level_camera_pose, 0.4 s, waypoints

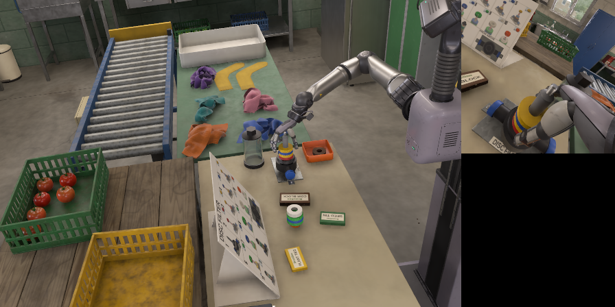R 115 992 1464, 3 93 -37, -100 0 -10, 72, tips 13 -3 105, 20 82 105, 6 81 105, -8 34 55. Base. Camera 1093, -6 56 83, 99 10 0
R529748616503593463400500490072t500500500i500500500m500500500r500500500 B500500500

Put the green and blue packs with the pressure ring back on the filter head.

R529725613504593463400500490072m500501500
